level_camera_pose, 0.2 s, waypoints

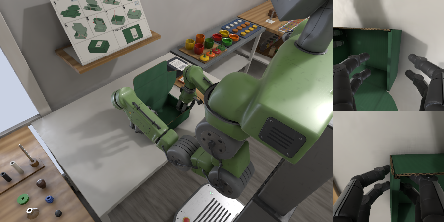R 129 866 840, -5 100 5, -70 0 -71, 4, tips 18 -1 144, 18 18 144, -18 18 144, -18 -1 144. L -74 799 677, 29 91 29, -64 41 -65, 72, tips 18 45 147, 18 -44 147, -18 -44 147, -18 44 147. Base. Camera 1703, 2 72 69, 100 -3 0
R532717460495600505430500429004t500500500i500500500m500500500r500500500 L482700419529591529436541435072t500500500i500500500m500500500r500500500 B500500500

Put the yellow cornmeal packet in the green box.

R532717460495600505430500429000t500514491i500477489m500474487r500524484 L481703416541581542443558442058t500496500i500512500m500512500r500488500
